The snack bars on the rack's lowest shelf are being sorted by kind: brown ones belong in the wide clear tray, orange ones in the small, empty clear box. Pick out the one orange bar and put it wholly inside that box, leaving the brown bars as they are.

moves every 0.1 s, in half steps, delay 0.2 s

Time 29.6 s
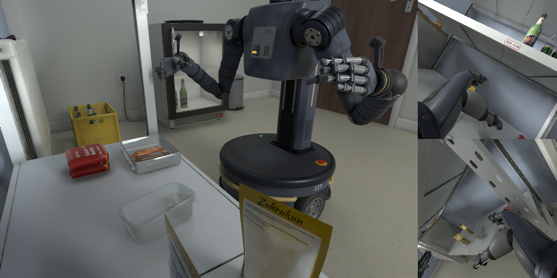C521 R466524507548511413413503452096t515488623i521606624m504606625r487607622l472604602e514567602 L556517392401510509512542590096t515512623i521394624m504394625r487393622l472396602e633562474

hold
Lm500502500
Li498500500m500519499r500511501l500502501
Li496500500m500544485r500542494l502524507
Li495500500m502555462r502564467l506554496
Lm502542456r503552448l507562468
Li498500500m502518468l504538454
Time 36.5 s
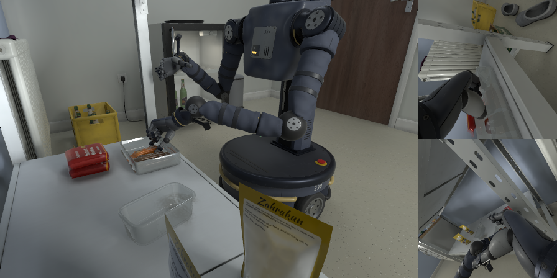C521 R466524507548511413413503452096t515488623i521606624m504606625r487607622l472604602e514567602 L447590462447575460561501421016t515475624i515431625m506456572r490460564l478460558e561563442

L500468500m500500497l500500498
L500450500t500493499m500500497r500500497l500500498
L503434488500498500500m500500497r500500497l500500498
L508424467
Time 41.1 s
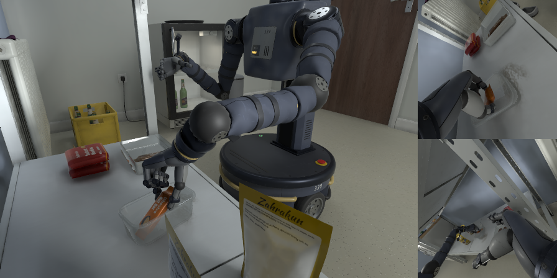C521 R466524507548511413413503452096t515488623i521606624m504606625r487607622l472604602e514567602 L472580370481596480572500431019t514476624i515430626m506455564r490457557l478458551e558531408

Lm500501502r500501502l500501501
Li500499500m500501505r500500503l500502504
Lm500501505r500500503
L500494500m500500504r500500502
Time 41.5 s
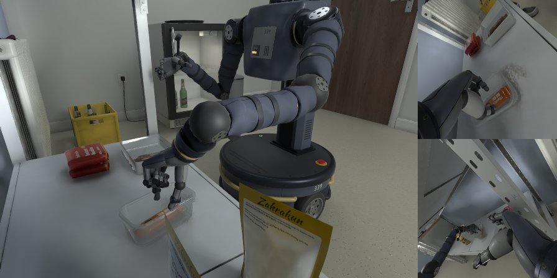C521 R466524507548511413413503452096t515488623i521606624m504606625r487607622l472604602e514567602 L472580370481596480572500431022t514479624i515427626m506456565r490458558l478459552e558531408

L500484500t501502500i500499500r500501502
L506466502500504502500m500500501
L512444503502508504500m500500502r500502503l501500502
L529430508504512506500t500499500m500500503r500502503
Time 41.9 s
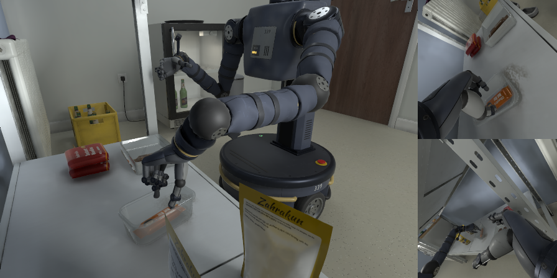C521 R465524507548511413413503452096t515488623i521606624m504606625r487607622l472604602e514567602 L473576370481596480572500430024t515481624i515426625m506456569r490458561l478460555e559530407

L547424515507520510500t500499500r500501503
L563432520509524512500m500500502r500500502l500500502
L573444522511524513500m500500502r500500502
L573458524509522512500
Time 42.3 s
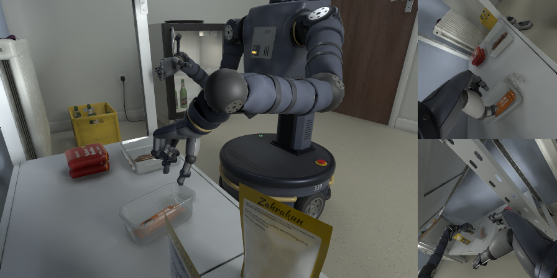C521 R466524507548511413413503452096t515488623i521606624m504606625r487607622l472604602e514567602 L482561373472595487562507422024t515480624i515426625m506456572r490460564l479460558e569530404

L565472520509520510500
L551484515506514506500m500500501l500501501
L533492510504508504500
L518496507502506502500
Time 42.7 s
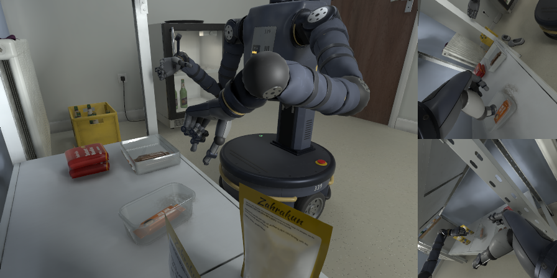C521 R466524507548511413413503452096t515488623i521606624m504606625r487607622l472604602e514567602 L494554377464593496550515415024t515480624i515426625m506456574r490460566l478460559e579531402

hold
hold
hold
hold
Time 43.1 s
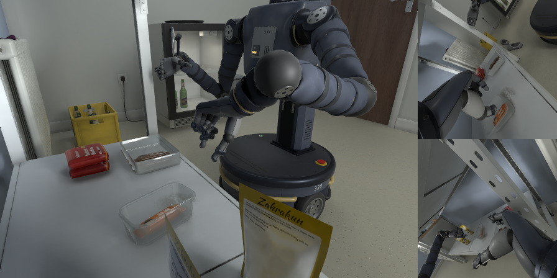C521 R466524507548511413413503452096t515488623i521606624m504606625r487607622l472604602e514567602 L498553378463593498547517414024t515480624i515426625m506457574r490460566l478461560e583532402

hold
hold
hold
hold
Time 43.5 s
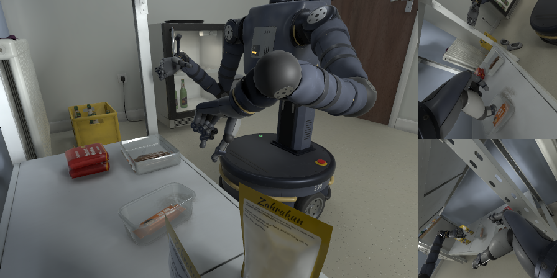C521 R466524507548511413413503452096t515488623i521606624m504606625r487607622l472604602e514567602 L497554378463593498547517414024t515480624i515426625m506457574r490460566l478461560e583532402

hold
hold
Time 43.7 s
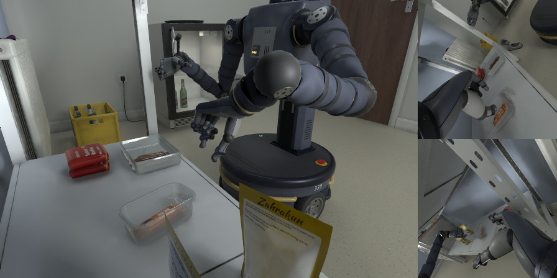C521 R466524507548511413413503452096t515488623i521606624m504606625r487607622l472604602e514567602 L497554378463593498547517414024t515480624i515426625m506457574r490460566l478461560e583532402

hold
hold
hold
hold
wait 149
done
